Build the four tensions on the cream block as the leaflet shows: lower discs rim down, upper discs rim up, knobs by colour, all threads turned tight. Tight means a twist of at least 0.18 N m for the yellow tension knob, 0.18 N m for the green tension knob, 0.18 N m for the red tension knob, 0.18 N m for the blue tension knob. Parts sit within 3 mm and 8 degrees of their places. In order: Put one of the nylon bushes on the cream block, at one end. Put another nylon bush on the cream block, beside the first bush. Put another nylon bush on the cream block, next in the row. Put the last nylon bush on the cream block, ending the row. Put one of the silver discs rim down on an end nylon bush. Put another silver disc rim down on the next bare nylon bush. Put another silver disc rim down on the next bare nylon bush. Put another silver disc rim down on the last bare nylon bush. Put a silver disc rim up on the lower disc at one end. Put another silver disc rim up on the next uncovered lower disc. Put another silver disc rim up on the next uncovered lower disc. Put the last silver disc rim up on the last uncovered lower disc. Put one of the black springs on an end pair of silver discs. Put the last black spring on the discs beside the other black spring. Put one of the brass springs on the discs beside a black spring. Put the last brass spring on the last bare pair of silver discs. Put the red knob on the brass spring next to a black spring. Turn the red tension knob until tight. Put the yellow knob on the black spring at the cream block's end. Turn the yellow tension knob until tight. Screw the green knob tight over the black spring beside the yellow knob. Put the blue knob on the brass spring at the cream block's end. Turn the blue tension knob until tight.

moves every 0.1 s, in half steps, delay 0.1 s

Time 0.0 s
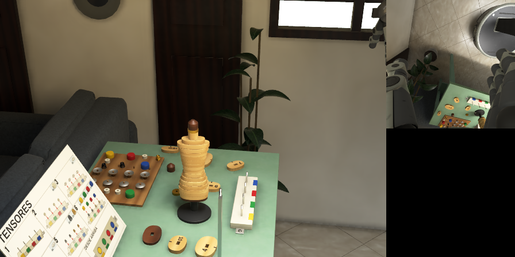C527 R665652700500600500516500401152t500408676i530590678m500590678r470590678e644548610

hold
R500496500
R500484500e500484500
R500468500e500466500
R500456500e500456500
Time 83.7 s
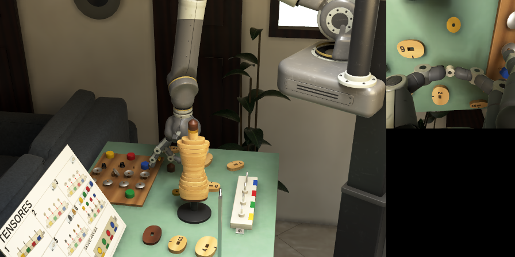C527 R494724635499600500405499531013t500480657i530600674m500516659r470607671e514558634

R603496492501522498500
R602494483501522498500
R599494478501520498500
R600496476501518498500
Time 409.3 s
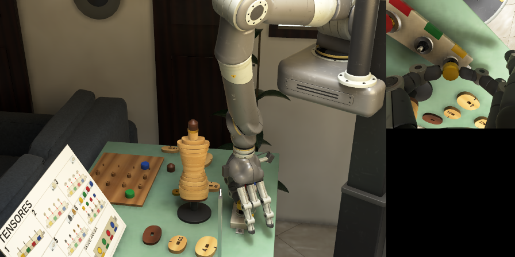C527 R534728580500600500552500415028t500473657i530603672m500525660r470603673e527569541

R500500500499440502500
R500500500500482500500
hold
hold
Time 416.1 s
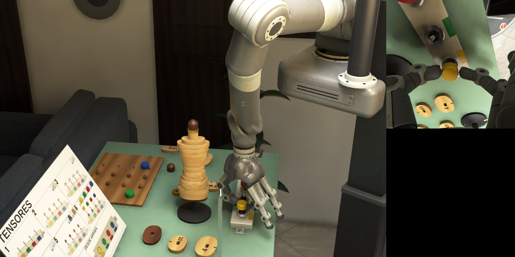C527 R535729580500600500580500440029t500472658i530607670m500525660r470607670e535574531

hold
Rt500503500i500518487m500497500r500518487
R500500500500506500500t500505499i500516489m500494498r500515489
R500500500500518500500t500509497i500507495m500487494r500506495
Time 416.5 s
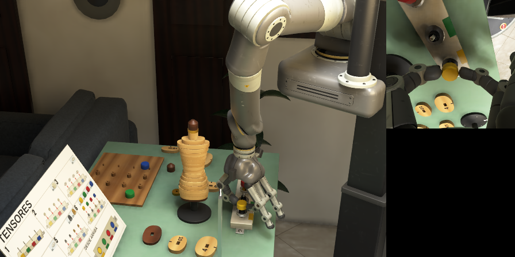C527 R535729580500600500579500439027t500473658i530615665m500524660r470615665e535574531

R500500500500552500500t500512495i500496503m500483491r500494505
R502498501500588500500t500510495i500492506m500485492
R500498500500604500500t500510496i500492506m500487494r500492506
R500498500500598500500t500508497i500492505m500488495r500493505
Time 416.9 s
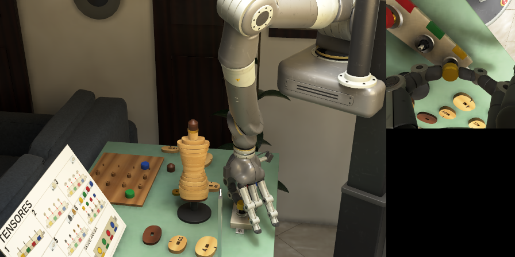C527 R534729580500600500541500409023t500475657i530615665m500522659r470615666e529571538

R500498500500558500500i500492505m500490496
R502498501500518500500t500506497i500492505m500491496r500495503
Rt500505498i500492505m500493497
Rt500504498i500492504m500494497r500496502
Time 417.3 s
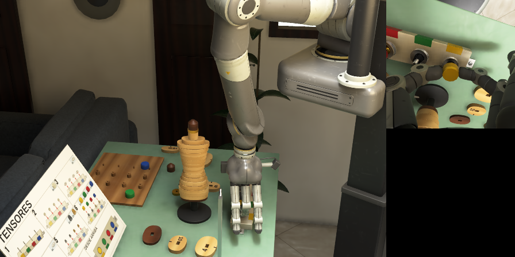C527 R535729580499600500506500400024t500475657i530605671m500522660r470607671e523567546

Rt500503499i500496502m500496498r500498501
R500500500500494500500t500501500i500502499m500498500r500501500
R500500500500482500500t500499500i500506497m500499500r500502499
R500500500500448500500t500498500m500501500r500502499e524512464
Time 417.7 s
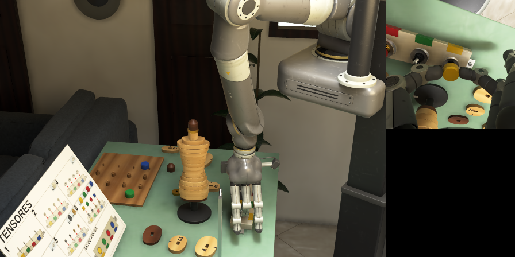C527 R534729580500600500510500400025t500475658i530602673m500523660r470606671e523567546

R500500500500412500500t500498500m500501500
R503500499500396500500r500505496
R501500498500402500500r500505496
R500500500500442500500e536520460
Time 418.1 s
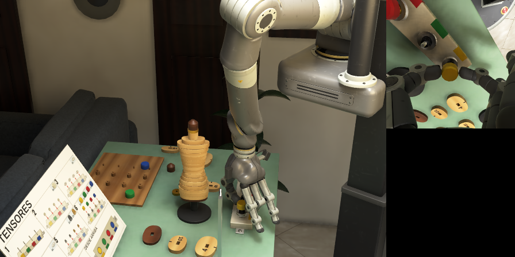C527 R535729580500600500569500427029t500472658i530605672m500524660r470604673e531571536

R498500499499482502500t500500499r500505497
Rr500505497
hold
Rt500504500i500520485m500498500r500519485
